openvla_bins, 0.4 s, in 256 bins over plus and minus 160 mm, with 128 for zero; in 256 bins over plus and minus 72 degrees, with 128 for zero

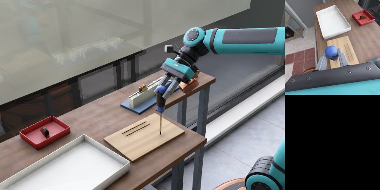R 68 -6 1259, -57 82 -7, -63 -39 67, 33. Camera 817, -1 -86 -50

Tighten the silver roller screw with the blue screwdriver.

128 131 128 137 134 118 64
